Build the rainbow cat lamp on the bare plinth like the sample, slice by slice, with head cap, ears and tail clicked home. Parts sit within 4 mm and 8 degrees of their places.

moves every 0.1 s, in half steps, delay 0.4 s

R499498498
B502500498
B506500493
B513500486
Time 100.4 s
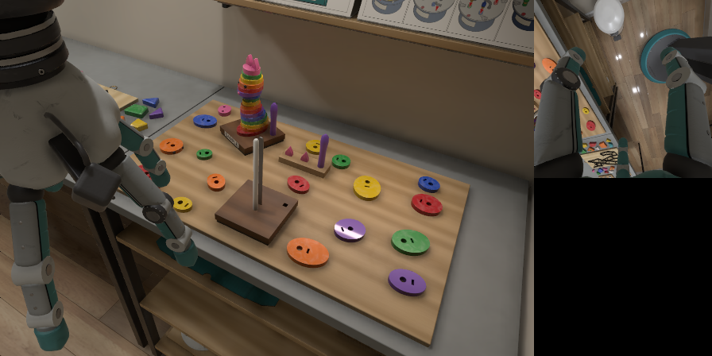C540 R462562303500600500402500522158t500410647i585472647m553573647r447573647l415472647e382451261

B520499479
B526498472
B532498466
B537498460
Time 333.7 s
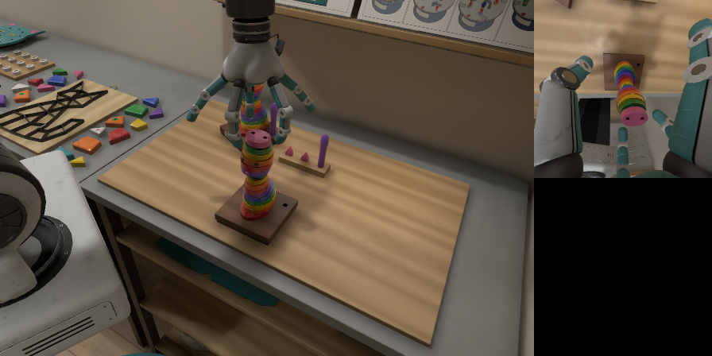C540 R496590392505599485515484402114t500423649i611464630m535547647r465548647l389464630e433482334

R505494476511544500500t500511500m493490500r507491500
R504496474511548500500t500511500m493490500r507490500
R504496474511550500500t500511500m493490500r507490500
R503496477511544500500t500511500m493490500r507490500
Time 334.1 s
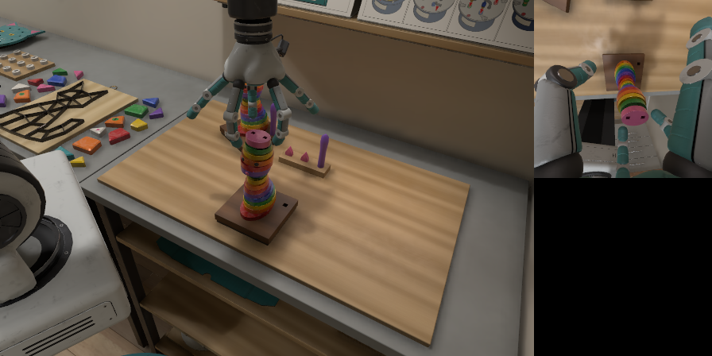C540 R496590391503599487507486401104t500430647i613463629m532545647r467545647l387463628e433481333

R503496481510536498500t500511500m493490500r507490500
R500498485506528498500t500512500m493490500r507490500
R500498489504520498500t500512500m492490500r508490500
R501498493t500512500m492490500r508490500
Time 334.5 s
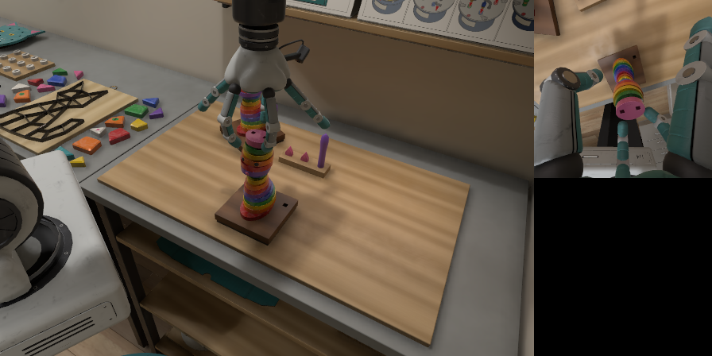C540 R497590387499600494471494404077t500443647i613463629m525533647r475534647l387463629e430481329

R500498496502502499500t500511500m496495500r504495500
Rt500511500m500500499r501499499
Rt500511499
Rt500512500
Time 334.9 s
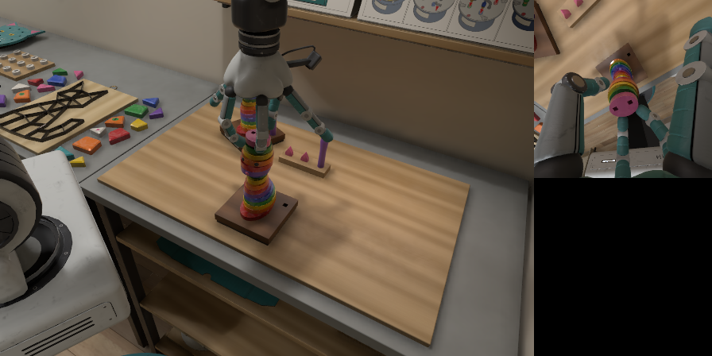C540 R497589384500600500451500413050t500457647i613464629m517522647r483523647l387463629e428480326

Rt500504500m497497499r502497499
Rt500511494i498500502m490486493r510486493l503501503
Rt500523484i496501504m483476484r517476484l505502505
Rt500533475i493502506m479471477r521471476l506502505
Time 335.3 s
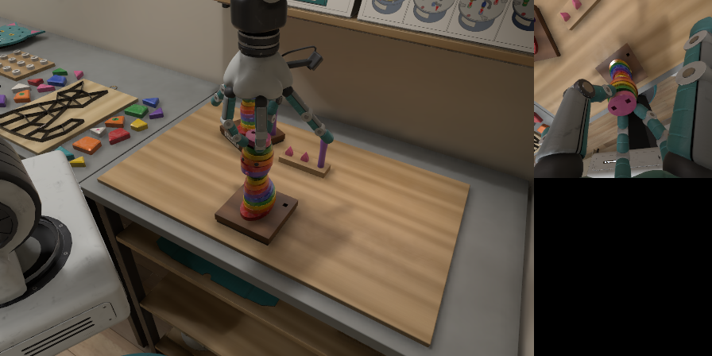C540 R497589384500600500450500413037t500471647i613464629m516521647r485520647l387463629e427480325

R502498499i493503506r520473478l506502505
Rt500532477i493503506r519473478l506502505
Rt500531478i495502503l506502505
Ri497501502r518472478l506502504
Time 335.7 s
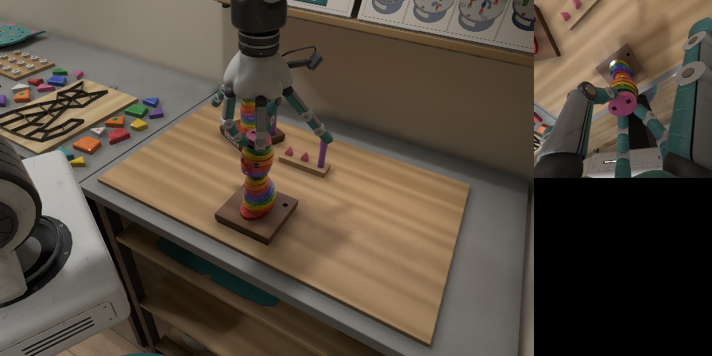C540 R497589384500600500450500413032t500474646i612464630m514519647r487519647l389464631e427480325

Rt500530479m481472478l506502504
Ri495501503l507502504
Rl507502504
hold
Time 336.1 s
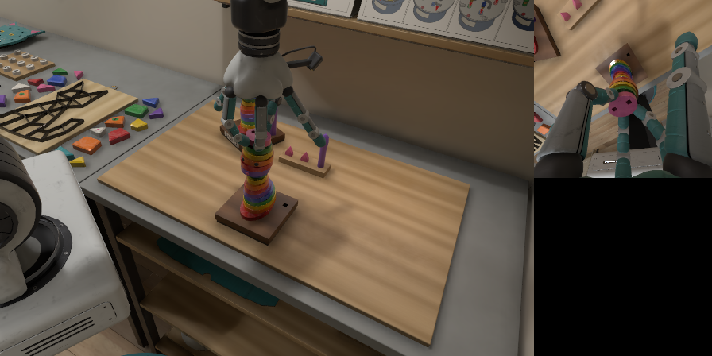C540 R497589384500600500450500413031t500475645i602467639m513520647r488519647l396466636e427480326

Ri497501502l506502503
Ri497501501l505502503
hold
hold
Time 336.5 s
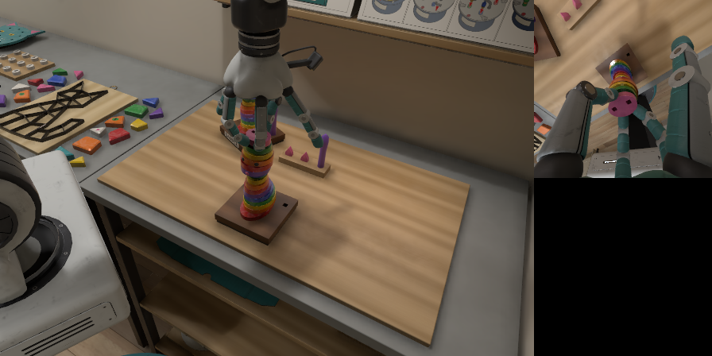C540 R497589384500600500450500413031t500475645i597469642m513519647r487519647l403469641e427480326

Ri497501501m482471478l502500500
hold
hold
hold
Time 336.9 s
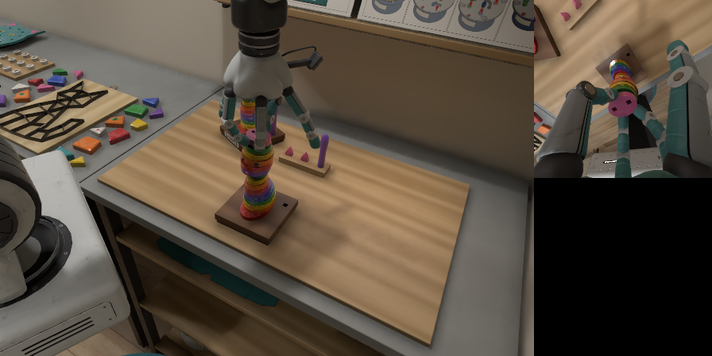C540 R497589384500600500450500413031t500475645i593470643m513519647r487519647l409471645e427480326

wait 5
Ri499501501r518471477
hold
hold
R501502497500496500500
R502502495500494500500
R503502497
R501500497500498500500
hold
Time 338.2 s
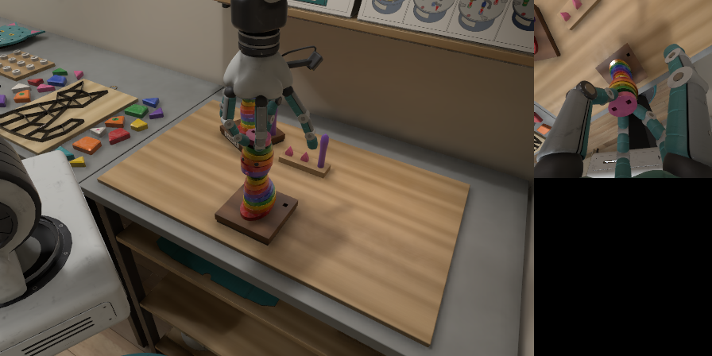C540 R497589384500600500450500413031t500475645i590471645m514519647r487518647l411471645e427480326

hold
R501502497
Rm483471478
hold
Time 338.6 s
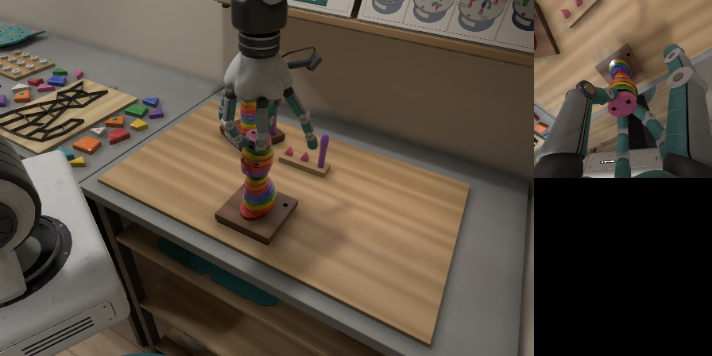C540 R497590383500600500453500412031t500474645i589471645m513519646r487518646l411471645e428480326

hold
R501508497
R501516497
R501522497
R503528497t500532478m481474479r519474479
R503532497
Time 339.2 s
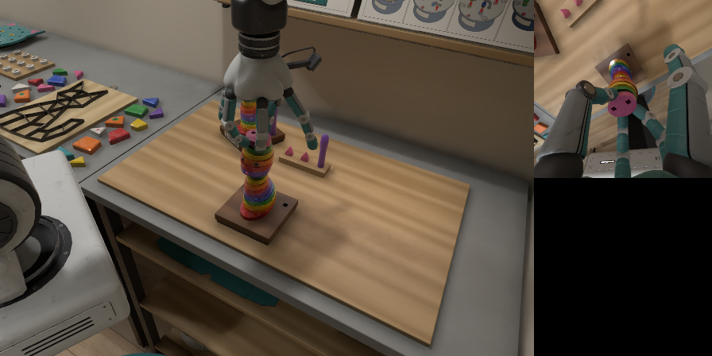C540 R497590383500600500453500412031t500474645i589471645m513519646r487518646l411471645e428480326

hold
R503520497r518475482
R503510497
R503500497
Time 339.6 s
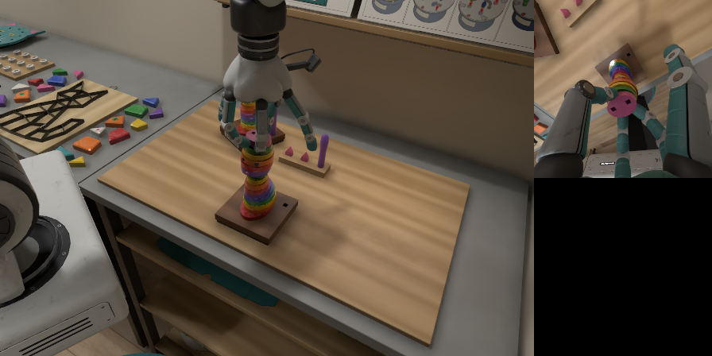C540 R497591383500600500453500412030t500473645i589471645m513517645r487517644l411471645e428480326

R501494497
R501494497r519474479
hold
hold
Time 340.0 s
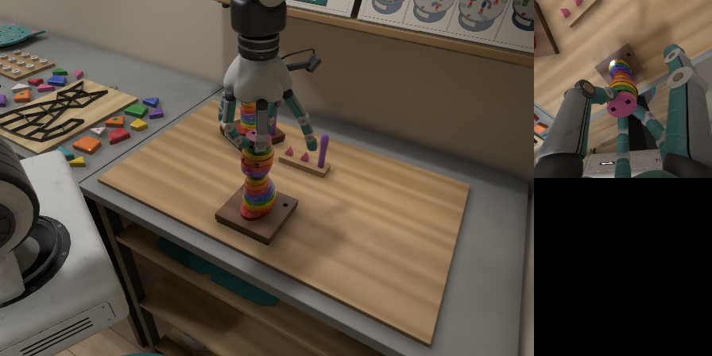C540 R497590383500600500453500412030t500474645i589471645m512518645r487517645l411471645e428480326

hold
R501496497t500536473m480470475r523471473
R501492497t500537472m480469474r523470472
Rt500538472
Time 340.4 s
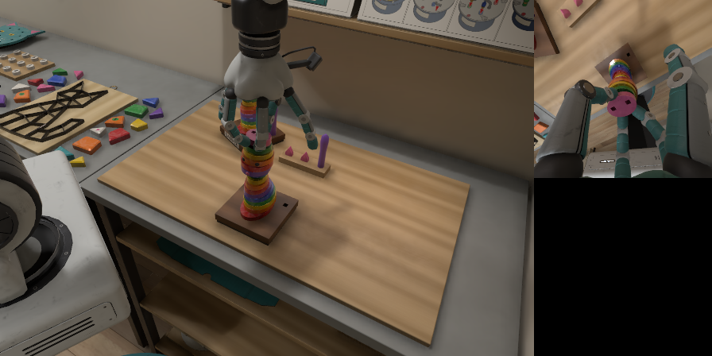C540 R497590383500600500453500412030t500474645i589471645m512519646r487517646l411471645e427480325

Rm480469473
hold
hold
R501502497500498500500
R502506495500496500500
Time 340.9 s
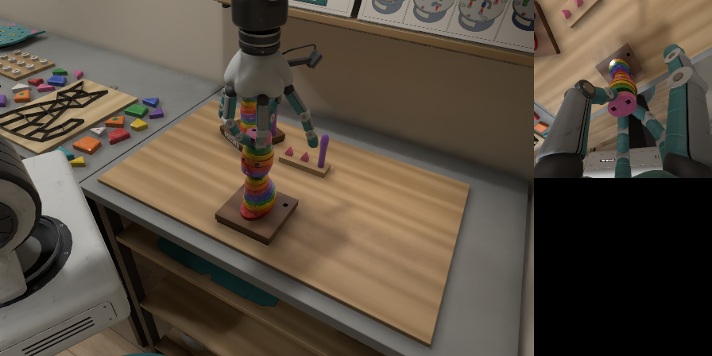C540 R497589383500600500453500412030t500474644i589471645m512518646r488518646l411471645e427480325

R502508495500496500500
R500510496
hold
Rt500537472r522469471
hold
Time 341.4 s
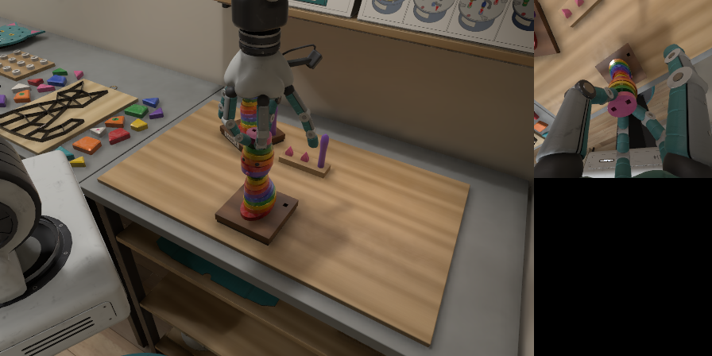C540 R497589383500600500454500411030t500474644i589471645m512518646r488517645l411471645e427480325

hold
R503510497
R503518497
R500526496
R503534497t500538472m479469474r521470475
R503536497
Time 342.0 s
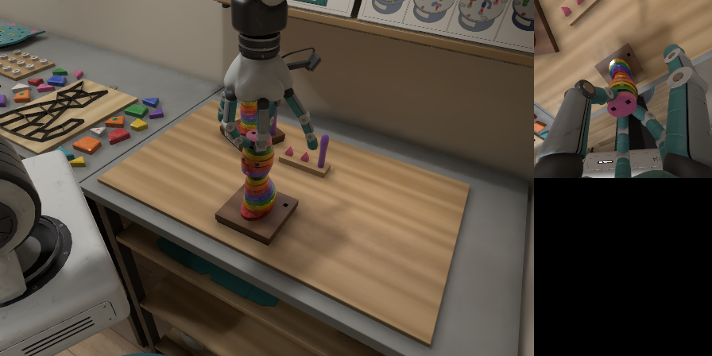C540 R497590383500600500455500411030t500474644i589471645m512518646r488517645l411471645e428480326

R503538497m479470474r521471476
hold
hold
R503526497
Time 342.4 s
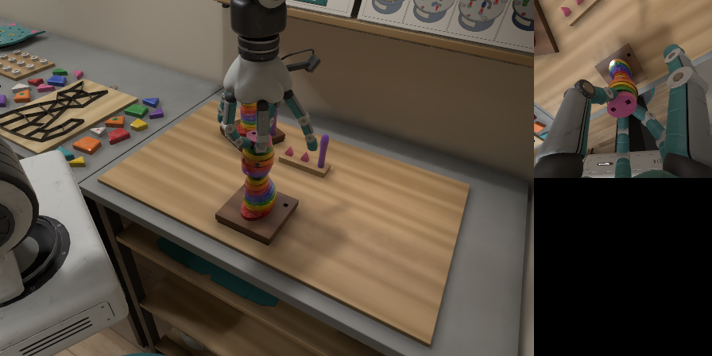C540 R497591383500600500455501411029t500474644i589471645m512518645r488517644l411471645e428480326

R503512497
R503502497
R500494496
R500494496r522470474
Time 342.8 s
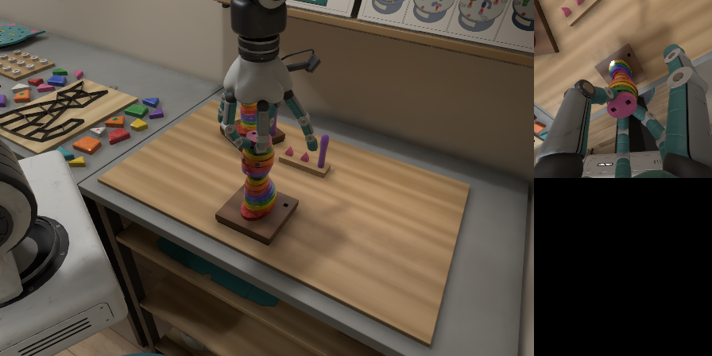C540 R497591383500600501455501411030t500474644i589471645m512518645r488517643l411471645e428480326

hold
hold
hold
R501496497
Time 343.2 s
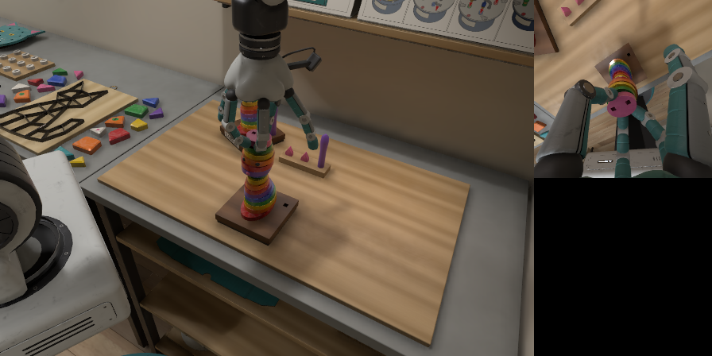C540 R497590383500600500455500411030t500474644i589471645m511519645r487517645l411471645e428481326

R501494497r523470473
hold
R500496496
hold
hold
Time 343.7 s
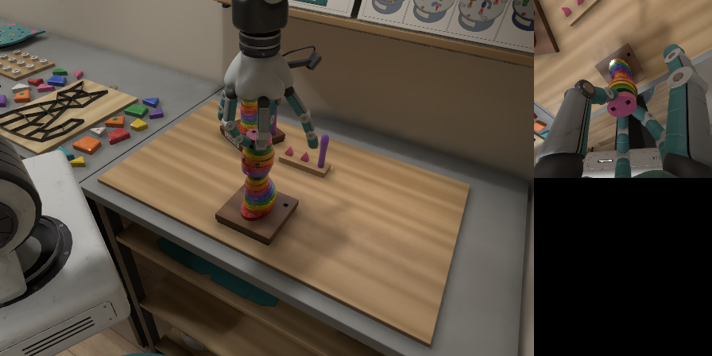C540 R497589383500600500455500411030t500474644i589471645m511519645r487517645l411471645e427480326

R501504497
R501508497
R500508496
R502510495
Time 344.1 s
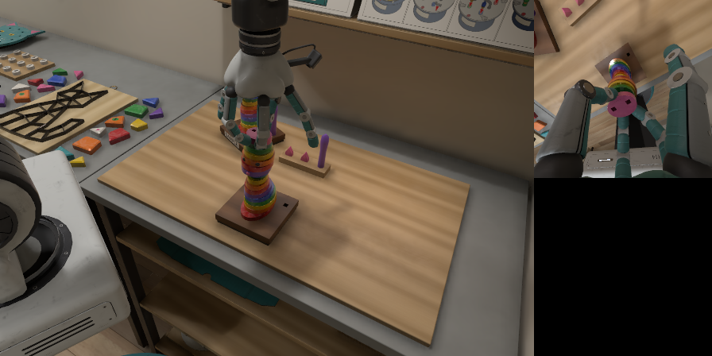C540 R497589383500600500455500411030t500474644i589471645m512518645r488518645l411471645e427480325

hold
hold
hold
R500512496
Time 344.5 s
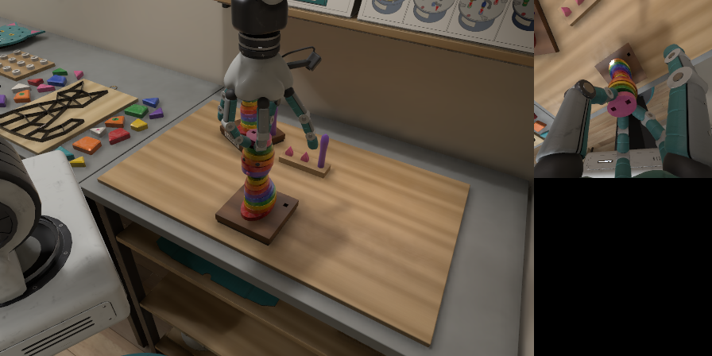C540 R497590383500600500455500411030t500474644i589471645m512518645r488517645l411471645e427480326

R500522496
R502530495
R502538495r521470475
R503542497
R503544497
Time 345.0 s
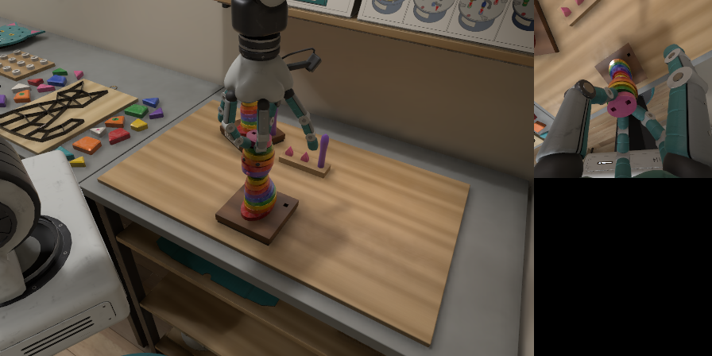C540 R497590383500600500455500411030t500474644i589471645m512518645r488517645l411471645e428480326

R502544495
R502542495
R502530495
R502514495
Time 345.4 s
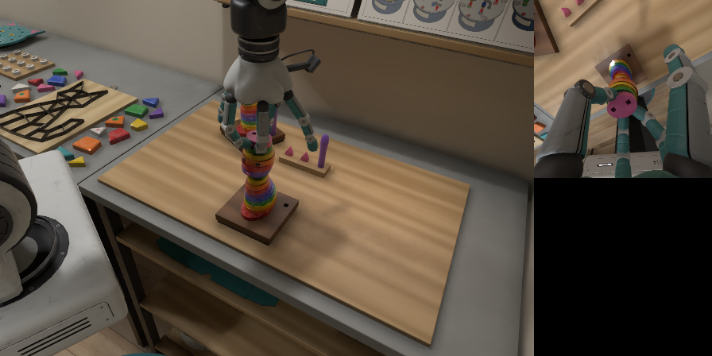C540 R497591383501600501455501411029t500474644i589471645m512518645r489517643l411471645e428480326

R502502495
R502494495
R502494495
hold
